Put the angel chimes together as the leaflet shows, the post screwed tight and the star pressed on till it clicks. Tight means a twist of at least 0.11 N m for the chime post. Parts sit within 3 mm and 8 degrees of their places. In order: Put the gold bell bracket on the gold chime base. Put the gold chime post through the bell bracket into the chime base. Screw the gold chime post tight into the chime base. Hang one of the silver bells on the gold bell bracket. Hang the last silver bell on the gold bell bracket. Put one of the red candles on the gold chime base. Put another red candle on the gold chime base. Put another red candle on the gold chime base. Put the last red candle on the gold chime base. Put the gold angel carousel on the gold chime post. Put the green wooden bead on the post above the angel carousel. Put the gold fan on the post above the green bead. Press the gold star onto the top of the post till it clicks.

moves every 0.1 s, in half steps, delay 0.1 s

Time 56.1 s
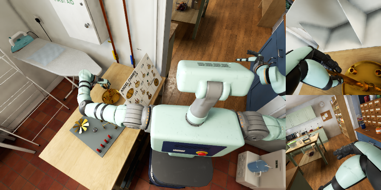C556 R630641403449537578583497556080t513490603i518589604m503590605e673648297 L411716414501600501404502473005t512469605i520452605m505452605e410663341

L500496498499602504500
L501496496499602504500
L501496496499602504500
L500494498497574503500i500502500
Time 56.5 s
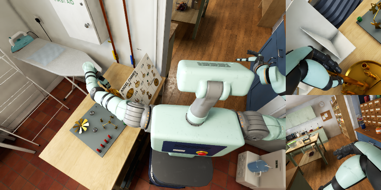C556 R630641403449537578583497556080t513490603i518589604m503590605e673647297 L412716415502600501413501549005t513470605i520453605m505453605e421662362

L500494498497532503500
L499496496499508504500
hold
Li499503499m500502499
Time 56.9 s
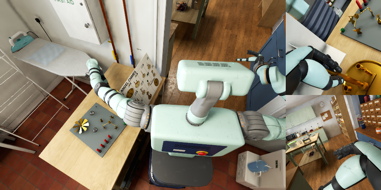C556 R630641403449537578583497556080t513490603i518589604m503590605e673648297 L412716415501600501427500569005t513470605i520452606m506453605e427661369

L499496496500472502500t499496499i500501499m500501499
L501496494500430502500t500501500i500499500m501500500
L501496494500404500500m500499500
L499496496500396500500t501501500i500498500m500498500e442504409
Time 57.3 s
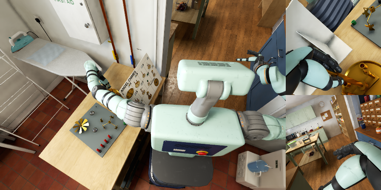C556 R631641403449537578583497556080t513490603i518589604m503590605e673648297 L412716415500600500409500541007t512472605i520452605m506452605e423662364

L497496495500394500500t501501500i500497500m500497500
L499496496502394499500t501502500i500496500m500496500
L500496498502394499500t500504499i500495500m500495500
L500496498502396499500t500503499m499495500
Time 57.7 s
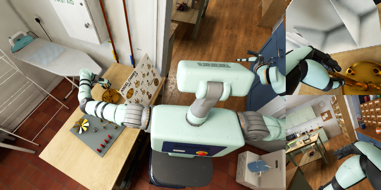C556 R630641403449537578583497556080t513490603i518589604m503590605e673648297 L411716414499600499407499464012t513473605i520448605m506449605e411662344

L500496498502396499500i500498500m499498500
L500496498502394500500e476422438
L502496499502406500500
L504496499502424499500e497404503
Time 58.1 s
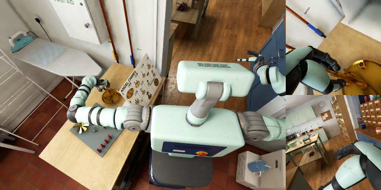C556 R630641403449537578583497556080t513490603i518589604m503590605e673648297 L411716414499600498460498409017t513476604i520446605m505446605e404651327

L502496499502432499500
L503498497502434499500
L505498497500430498500e498518491
L500496500502424500500
